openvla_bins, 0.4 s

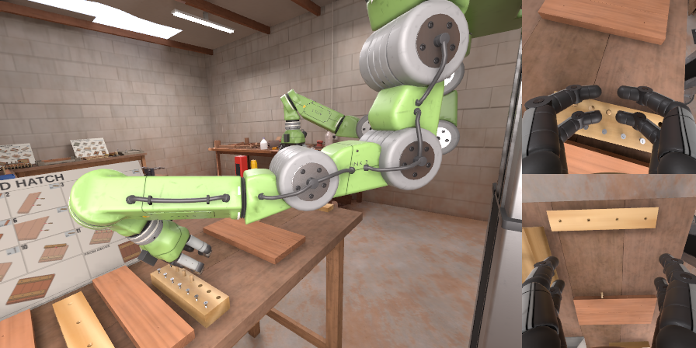R 133 -30 958, 6 98 21, 75 10 -66, 126, tips 18 -74 147, 18 74 147, -18 74 147, -18 -74 147. L -150 193 532, 34 61 71, 88 6 -47, 18, tips 18 17 131, 18 -17 131, -18 -16 131, -18 17 131. Base. Camera 364, -6 -98 -21

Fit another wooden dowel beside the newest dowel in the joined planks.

128 128 128 128 128 128 255 128 128 128 128 128 128 128 128 128 128 128 128 129 147 132 128 128 128 35 128 128 128 128 128 128 128 128 128 128 128 128 128 128 128
